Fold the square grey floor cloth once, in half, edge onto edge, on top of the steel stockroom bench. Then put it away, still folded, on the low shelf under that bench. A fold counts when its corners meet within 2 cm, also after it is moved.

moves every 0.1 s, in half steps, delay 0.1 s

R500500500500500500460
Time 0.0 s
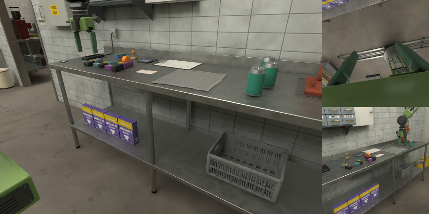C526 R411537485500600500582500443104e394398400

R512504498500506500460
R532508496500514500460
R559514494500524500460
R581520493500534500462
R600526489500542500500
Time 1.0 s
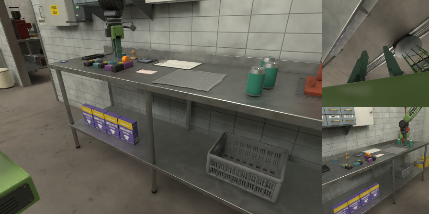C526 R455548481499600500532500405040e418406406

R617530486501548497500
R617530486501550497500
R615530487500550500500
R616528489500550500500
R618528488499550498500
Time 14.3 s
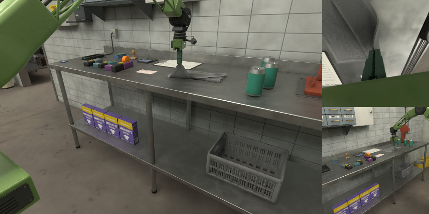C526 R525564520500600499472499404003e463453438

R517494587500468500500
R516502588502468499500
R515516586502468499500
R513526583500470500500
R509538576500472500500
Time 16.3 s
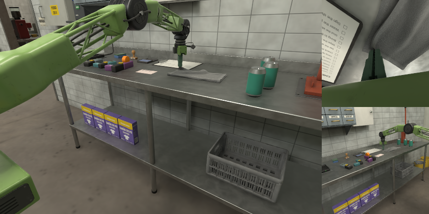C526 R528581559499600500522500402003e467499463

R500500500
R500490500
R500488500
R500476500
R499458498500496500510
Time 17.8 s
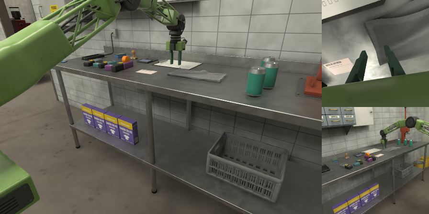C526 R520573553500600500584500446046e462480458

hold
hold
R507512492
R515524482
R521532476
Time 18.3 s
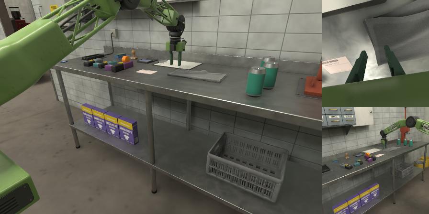C526 R522576551500600500585500447046e463480457

R519534477
R514534485
R507534492
R501526497
R500518500500500500490
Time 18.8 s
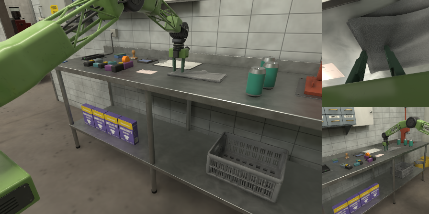C526 R525584547500600500585500447045e465482456

R502512499
R504510495500500500490
R504508495500500500490
R504508495498500501490
R505508497498500501490
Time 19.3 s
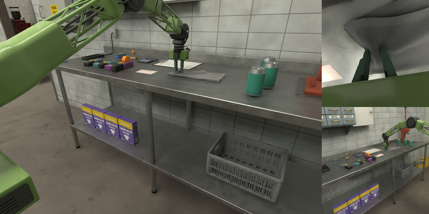C526 R526586547500600500585500447024e466482456

R505506497500500500490
R505506497500500500491
R505504497500500500492
R503506498500500500494
R502504499500500500495
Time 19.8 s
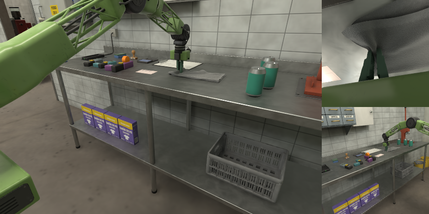C526 R527586546500600500585500447008e467483456

hold
hold
R502488496
R508470493
R511450491
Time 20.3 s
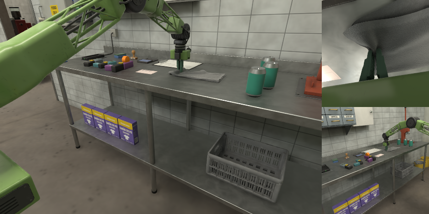C526 R528583545500600500585500447008e467481455

R513438490500502500500
R513430486500506500500
R512428481500510500500
R512422472498518501500
R510410462498526501500
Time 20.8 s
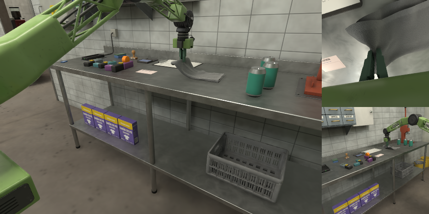C526 R531564541499600500580500441008e467472449

R512404456500530500500
R509404456502532499500
R504410454502534499500
R494414453504536500500
R484422452508538498500
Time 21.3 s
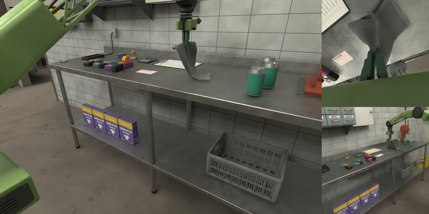C526 R533539529500600502559502419008e464453437

R475428448512540498500
R465436446516540496500
R458442446518542495500
R450450445520544495500
R447456443522544494500
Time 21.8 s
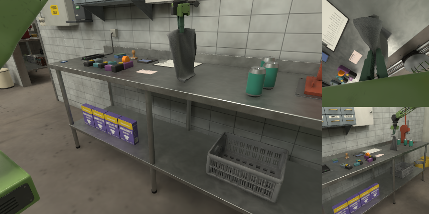C526 R523523514508598516524514404008e450425416

R442458439522544494500
R437462435523546496500
R437468426524544498500
R436472421522542499500
R436480417522540501500
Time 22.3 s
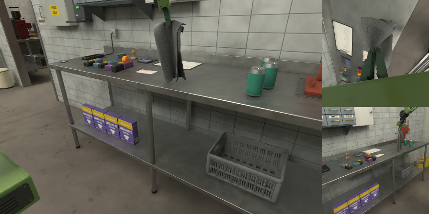C526 R506513495522592532485535408008e430403392

R435488415521538504500
R439490413519534505500
R441494416517530506500
R448498426515526505500
R457498437512522505500
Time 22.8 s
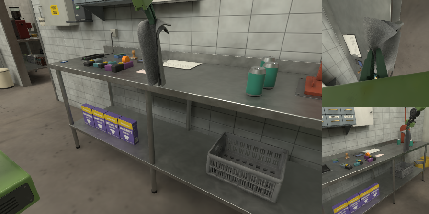C526 R490511472529587540458549424008e414391370

R466498453509518504500
R476500466506514503500
R486500480504508502500
R496500493
hold
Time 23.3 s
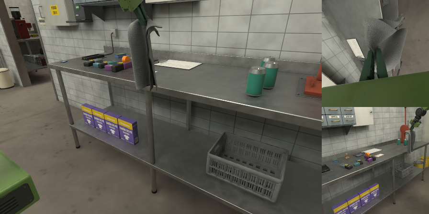C526 R485511463531585542449552432008e408388363

hold
hold
hold
R500502500502502499500
R500508500e499508498
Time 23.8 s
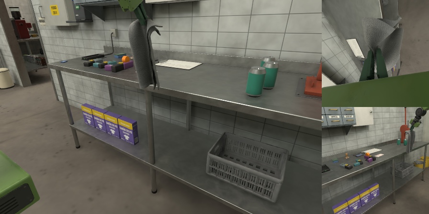C526 R485511463532585542449553432008e409388363

R500516500e499518498
R500522500e499524498
R500528500e500530500
R500534500e500536500
R500540500e500540500
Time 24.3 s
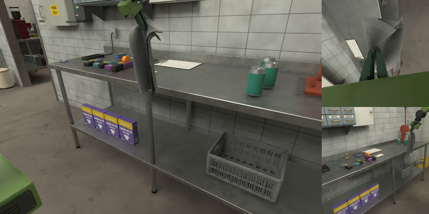C526 R485518464532585542449553432008e408395363

R500544500e501542502
R500550500e505544504
R500548500e504542502
R500544500e501540502
R500540500e500540500
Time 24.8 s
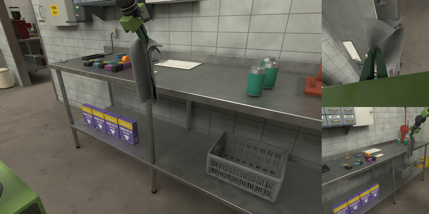C526 R485531463532585542449553432008e409406364

R500540500e500540500
R499538498e500540500
R500538500e499540498
R500540500e500542500
R500540500e500542500
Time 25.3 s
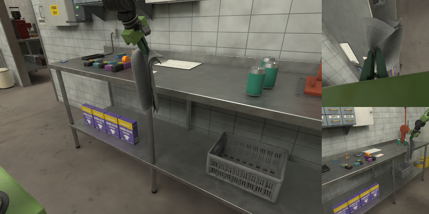C526 R485542463532585542449553432008e409417364

R500540500e500540500
R500538500e500540500
R500538500e499540498
R500540500e500542500
R500540500e500542500
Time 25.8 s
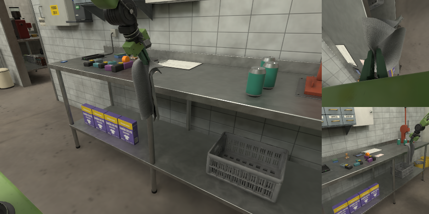C526 R485553464532585542449553432008e409428364

R500540500e500540500
R500538500e500540500
R500538500e500540500
R500538500e500540500
R500540500e500540500
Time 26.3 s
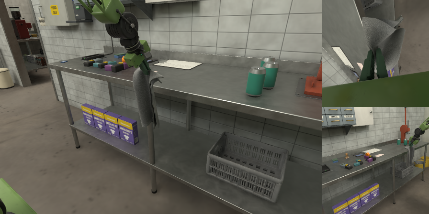C526 R485564464532585542449553432008e409439364

R500542500e503542501
R500542500e500542500
R500542500e500542500
R500540500e500542500
R500542500e500542500
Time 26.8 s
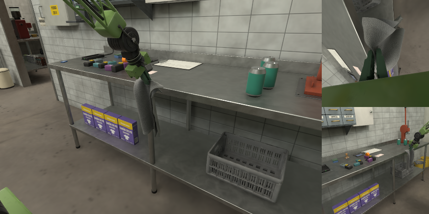C526 R485575464532585542449553432008e409451364

R500540500e499542498
R500540500e499542498
R500540500e499542498
R502544499e502542499
R502542499e502542499
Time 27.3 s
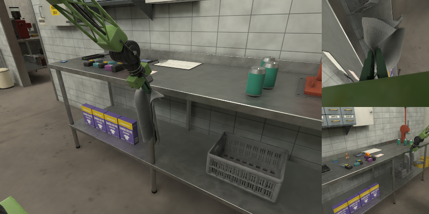C526 R485587464532585542449553432008e409462364

R500542500e500542500
R500542500e500542500
R500540500e500542500
R500540500e500540500
R500540500e500540500
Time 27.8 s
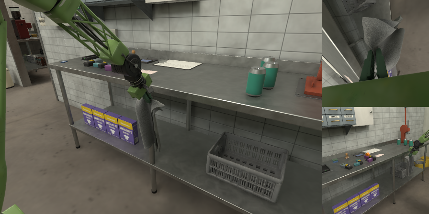C526 R485598464532585542449553432008e409474364

R500540500e500540500
R499538498e499540498
R500536500e498540497
R500530500e497540495
R500522500e497532495
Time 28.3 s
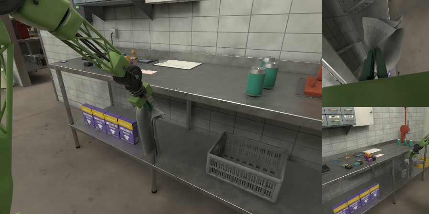C526 R485608464532585542449553432008e409485363

R500516500e499520498
R500512500e501510502
hold
hold
hold
R500502500
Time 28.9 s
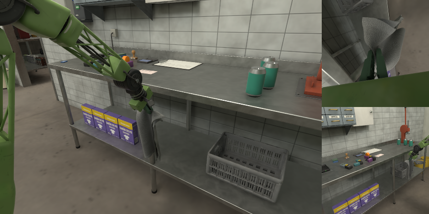C526 R485611463532585542449553432008e408488363

R500508500e500510500
R500520500e500520500
R500530500e500532500
R500538500e500538500
R500548500e504542502
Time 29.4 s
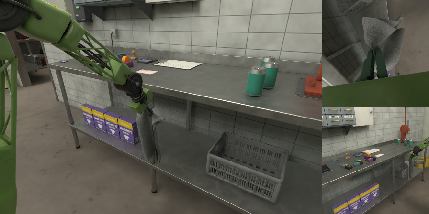C526 R485616463532585542449553432008e408494363

R500550500e505542504
R500544500e504542502
R500540500e500540500
R500540500e500540500
R500542500e500540500
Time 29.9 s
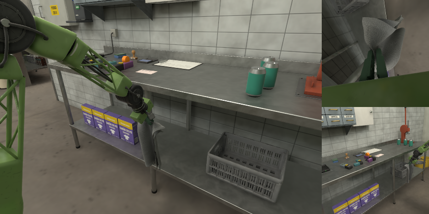C526 R485628464532585542449553432008e409505364

R500540500e500540500
R500540500e500540500
R500538500e499540498
R500540500e499540498
R500540500e500540500
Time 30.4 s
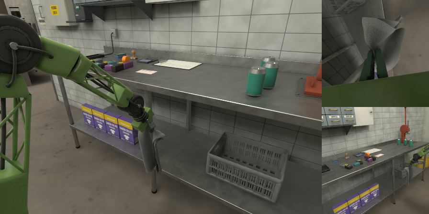C526 R485639464532585542449553432008e409516364

R500540500e500540500
R500540500e500540500
R500538500e499540498
R500540500e500540500
R500538500e499540498
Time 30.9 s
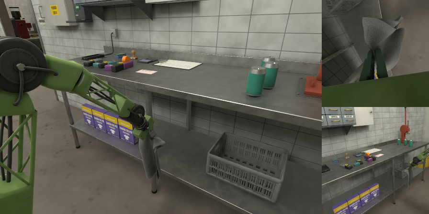C526 R485650464532585542449553432008e409527364

R500540500e500540500
R500536500e499540498
R500530500e497538495
R500518500e496530493
R500508500
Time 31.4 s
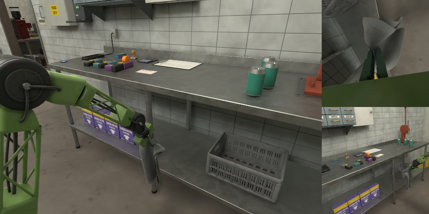C526 R485660464532585542449553432008e408537363

hold
hold
hold
hold
R513516499499502503500
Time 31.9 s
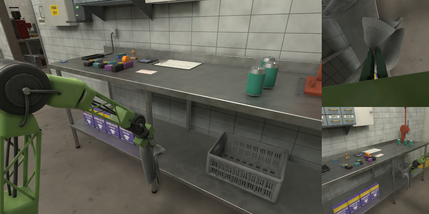C526 R485660464532585542449553432008e408537363

R528536500498504504500
R543558503494506506500
R555572503494506506500
R565586504492508507500
R571592503491508508500
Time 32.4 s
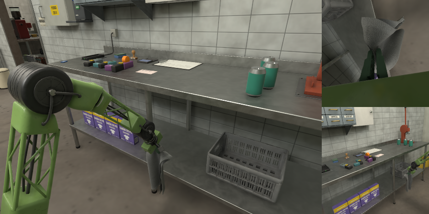C526 R497676464529589536443546432008e422544376

R572596505491508508500
R573594507492508507500
R570588518494506506500
R569580527496506505500
R564570544498504501500
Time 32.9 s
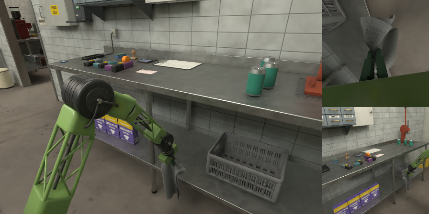C526 R517701469525592528437538433007e445559393

R562562559502502496500
R559554570504500495500
R558550577506500494500
R557548583508498493500
R558544585508498493500
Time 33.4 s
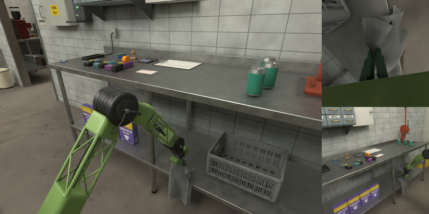C526 R533716488529591531438542434007e459576410

R560536585508500493500
R560530585506500494500
R560524585504498495500
R561520587505498497500
R560516588505500497500
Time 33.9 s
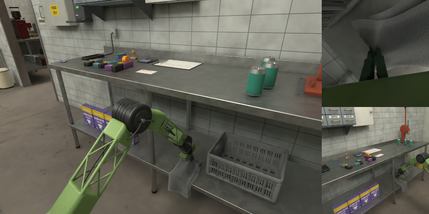C526 R549725511531588535441547434007e470594424

R559514586504500495500
R558512585502498496500
R555514579
R548512567
R539510556500500500500
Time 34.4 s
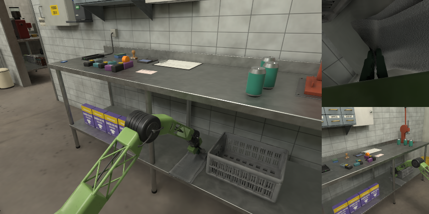C526 R564729533532588536442548434007e477614436

R536510551499500503500
R535514549498500504500
R534516547498498504500
R531514547497498502500
R527512540497500502500
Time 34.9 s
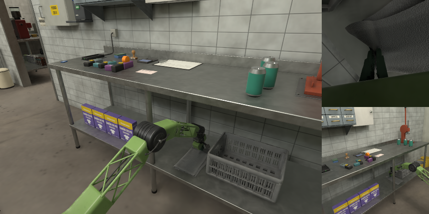C526 R573732547528590533441544432007e484634444

R522510531
R514506517500500500500
hold
hold
hold
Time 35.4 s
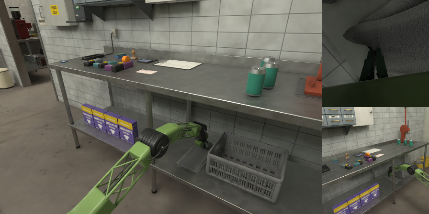C526 R576734551528590532441543432007e485642447

hold
hold
R500496500498500501528
R500494500
R500494500
R500490500
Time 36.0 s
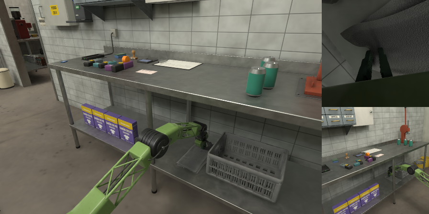C526 R576733551527591532441542431029e485642447

R495478496
R491462489
R487442482
R484434477500500500540
R478434469502500499540
